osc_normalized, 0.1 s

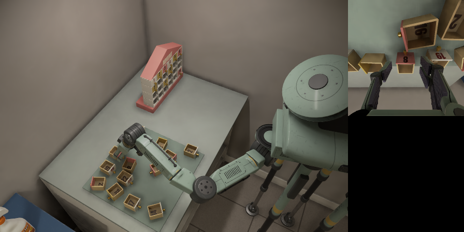R 888 116 79, 42 -11 -90, 26 96 0, 64. Base. Camera 431 787 1255, 18 -62 -76, -97 -26 -1

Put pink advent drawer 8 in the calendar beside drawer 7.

[0.011, -0.006, -0.077, 0.001, 0.002, 0.007, -0.07, 0.000, 0.000, 0.000]
